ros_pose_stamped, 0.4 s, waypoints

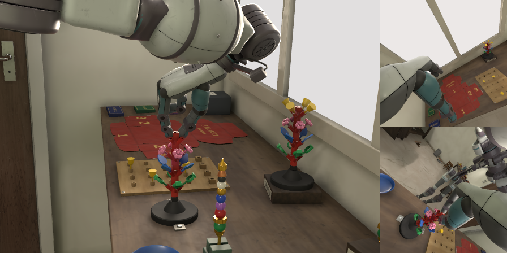R 682 -256 188, -7 33 -94, -99 9 11, 0, tips 22 44 153, 24 72 155, 9 56 79. L 610 251 537, 0 0 -100, -100 0 0, 119, tips 22 14 152, 30 -130 154, 6 -130 154. Camera 481 -1182 463, 23 93 -27, 97 -24 2
right_pose: {position: {x: 0.6821, y: -0.2556, z: 0.1884}, orientation: {x: -0.657, y: 0.734, z: 0.149, w: 0.086}}
right_gripper: {position: 0.0000}
right_thumb: {thumb_x: 0.0224, thumb_y: 0.0438, thumb_z: 0.1529}
right_index: {index_x: 0.0243, index_y: 0.0718, index_z: 0.1550}
right_middle: {middle_x: 0.0089, middle_y: 0.0561, middle_z: 0.0786}
left_pose: {position: {x: 0.6103, y: 0.2513, z: 0.5372}, orientation: {x: 0.707, y: -0.707, z: 0.001, w: 0.001}}
left_gripper: {position: 0.1190}
left_thumb: {thumb_x: 0.0215, thumb_y: 0.0136, thumb_z: 0.1519}
left_index: {index_x: 0.0299, index_y: -0.1296, index_z: 0.1536}
left_middle: {middle_x: 0.0058, middle_y: -0.1301, middle_z: 0.1545}

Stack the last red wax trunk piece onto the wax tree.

right_pose: {position: {x: 0.6822, y: -0.2557, z: 0.1873}, orientation: {x: -0.656, y: 0.734, z: 0.149, w: 0.086}}
right_gripper: {position: 0.0031}
right_thumb: {thumb_x: 0.0219, thumb_y: 0.0419, thumb_z: 0.1533}
right_index: {index_x: 0.0242, index_y: 0.0740, index_z: 0.1553}
right_middle: {middle_x: 0.0089, middle_y: 0.0562, middle_z: 0.0786}
left_pose: {position: {x: 0.6106, y: 0.2510, z: 0.5371}, orientation: {x: 0.707, y: -0.707, z: 0.001, w: 0.001}}
